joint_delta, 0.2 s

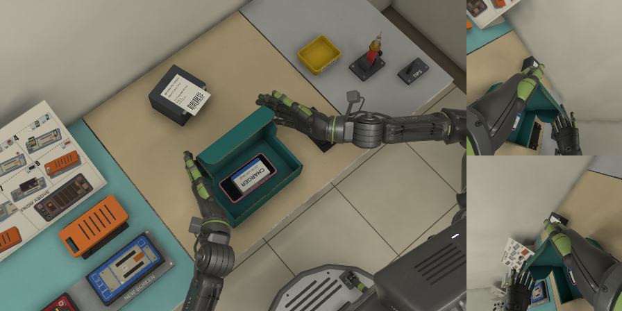R joints 50 54 -53 125 31 -35 151, 508 -70 236, 29 96 3, 88 -26 -40, 30, tips 55 104 74, 27 143 97, 4 154 102, -18 146 96, -40 122 86. L joints 38 46 -39 127 32 -44 141, 503 60 240, 32 -95 4, -88 -28 39, 30, tips 55 -104 74, 27 -144 96, 4 -153 102, -18 -145 97, -41 -122 85. Torso joints 336. Base. Camera 158 295 1360, 29 -21 -93, -63 -78 -2

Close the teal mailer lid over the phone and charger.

R495498499495503522498501t500500500m500500500r500491509l501499501 L494495499497503519499499i500500500m500500500r500509509l500501501 B500500500
